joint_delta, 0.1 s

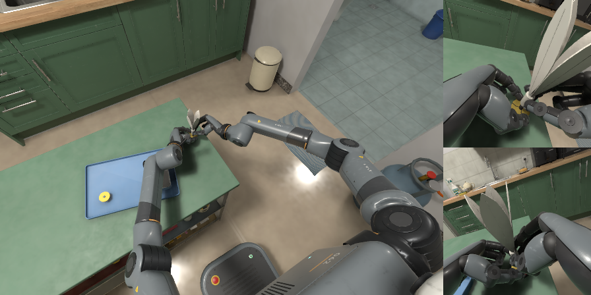R joints 44 43 -56 69 -131 10 -99, 706 -64 63, 30 76 -57, 94 -33 6, 6, tips 15 36 123, 25 59 126, 6 58 125, -14 42 57. L joints 44 16 -37 45 -117 25 -139, 713 -48 25, 10 -76 -64, -97 -22 12, 15, tips 17 -22 123, 25 -63 124, 6 -44 68, -13 -42 60. Torso joints 667. Base. Camera 230 133 834, 39 -29 -87, -50 -87 6

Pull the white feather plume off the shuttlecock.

R504505504509503509501494t506528487i498480492m500485492r500501500 L502508495512484513525491t500493499i500504499m500500498r500499498
